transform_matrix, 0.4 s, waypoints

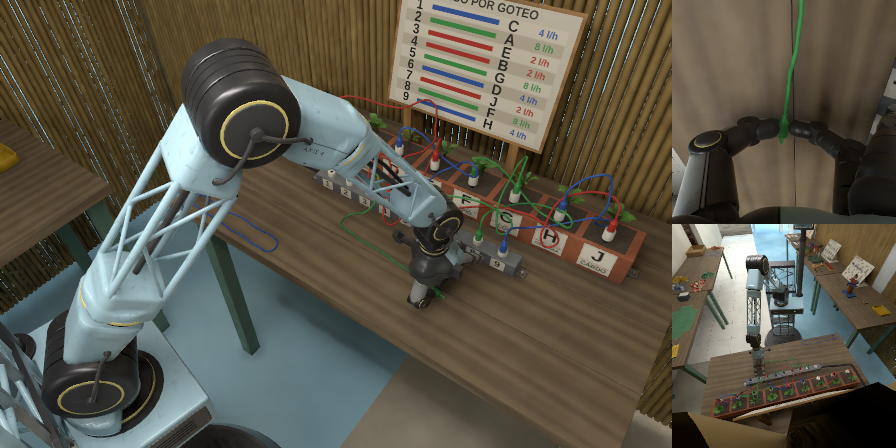R 694 -175 6, 14 2 -99, 99 9 14, 9, tips 0 -18 158, 30 126 155, 0 15 161, -30 124 157. Base. Camera 120 -594 953, 42 56 -72, 76 -65 -6
matrix: -0.090 0.986 0.139 0.694 0.996 0.089 0.019 -0.175 0.006 0.141 -0.990 0.006; gripper: 0.009; thumb: 0.000 -0.018 0.158; index: 0.030 0.126 0.155; middle: 0.000 0.015 0.161; ring: -0.030 0.124 0.157
base: 0.000 0.000 0.000

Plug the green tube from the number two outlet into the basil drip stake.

matrix: -0.090 0.987 0.130 0.693 0.996 0.089 0.017 -0.174 0.005 0.131 -0.991 0.005; gripper: 0.000; thumb: 0.000 -0.010 0.154; index: 0.030 0.119 0.162; middle: 0.000 0.002 0.154; ring: -0.030 0.112 0.167
